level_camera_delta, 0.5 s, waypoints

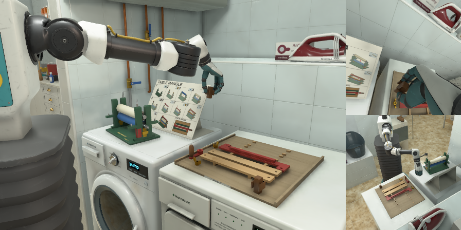R 166 195 1160, -13 99 3, 92 11 38, 24, tips 16 29 124, 20 68 125, 4 68 125, -13 64 122, -27 66 109. Base. Camera 1306, -1 26 97, 100 2 0

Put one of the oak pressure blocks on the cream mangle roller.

R378392540497435514485t500516495i500489497m500495498l500500500 B500500500
